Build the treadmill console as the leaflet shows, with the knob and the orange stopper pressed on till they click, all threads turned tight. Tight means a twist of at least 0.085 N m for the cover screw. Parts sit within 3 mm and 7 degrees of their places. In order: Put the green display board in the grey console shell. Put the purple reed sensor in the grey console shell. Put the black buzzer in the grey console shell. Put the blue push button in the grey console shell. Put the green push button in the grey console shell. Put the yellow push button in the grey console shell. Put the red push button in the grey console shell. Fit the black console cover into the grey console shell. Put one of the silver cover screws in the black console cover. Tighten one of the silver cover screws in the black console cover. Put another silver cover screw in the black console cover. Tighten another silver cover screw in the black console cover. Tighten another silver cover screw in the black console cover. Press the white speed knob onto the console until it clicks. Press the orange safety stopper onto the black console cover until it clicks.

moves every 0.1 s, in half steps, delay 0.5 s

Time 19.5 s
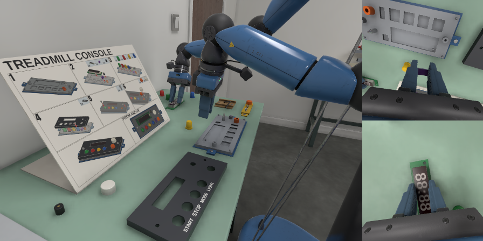C525 R493580471483590460408500538027e572503462 L520561396497598521471519406023e583523336

L544500535505440472500
L544500535504440470500
L544500535504440470500
L544502535502440469500
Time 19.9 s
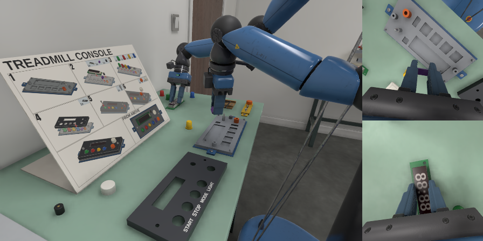C525 R493580471483590460408500538027e572503462 L531561405505596527526525407023e584523335

L543508533500444468500
L535526529499452474500
L528542522499462478500
L515544511501478487500
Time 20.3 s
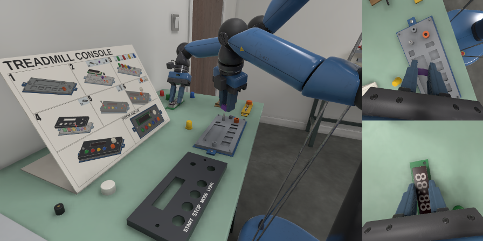C525 R493580471483590460408500538027e572503462 L540561412511594533565518426023e584523333

L505536504
L500520500
L500506500500500500500
hold
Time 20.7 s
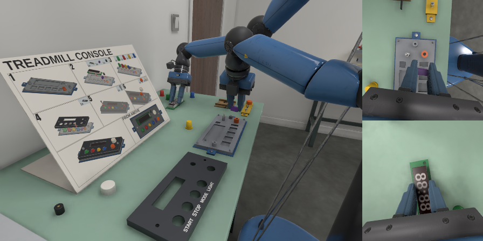C525 R493580471483590460408500538027e572503462 L548568418518591537590501456023e584523332

hold
L500508500
L500518500500498500500
L500522500
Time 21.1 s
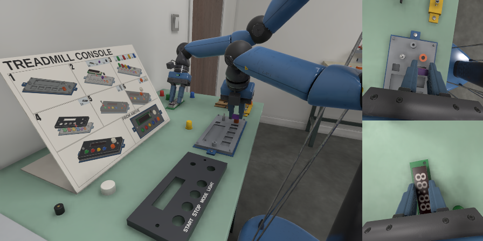C525 R493580471483590460408500538027e572503462 L548572418518591538590500457023e585522331

L500520500501498502500
L500514500510498503500
L500508500517500503500
L502504496513500501500
L503502493
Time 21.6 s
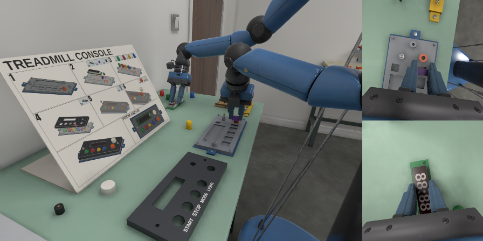C525 R493580471483590460408500538027e572503462 L548575418517591538591500458023e585522331

L502502496496500501500
L500502503490500500500
L499504506489500498500
L498506504489500498500
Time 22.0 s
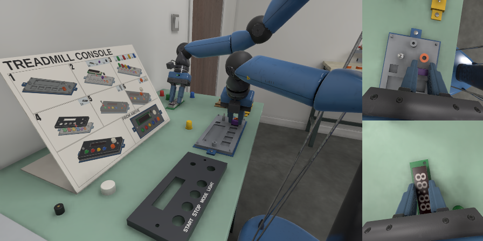C525 R493580471483590460408500538027e572503462 L548577418516588545591504459023e587522328

hold
hold
hold
L502500499500500500510
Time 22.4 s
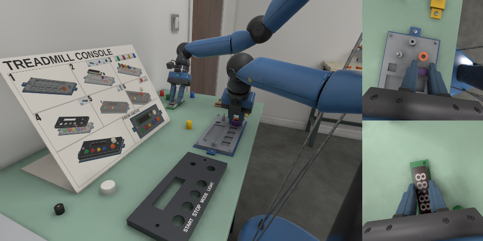C525 R493580471483590460408500538027e572503462 L548578418516590542591503459023e586522330

L502500499500500500505
L500500500
hold
hold
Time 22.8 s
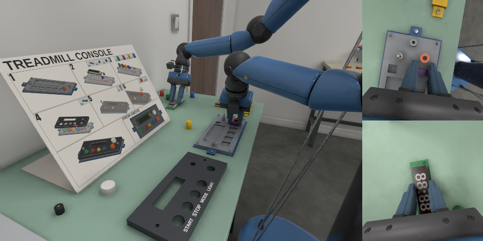C525 R493580471483590460408500538027e572503462 L548579419517591538591500459023e585522331

hold
R500486500 L502488499
R502464499 L502466499
R508444487 L490446490500496500500
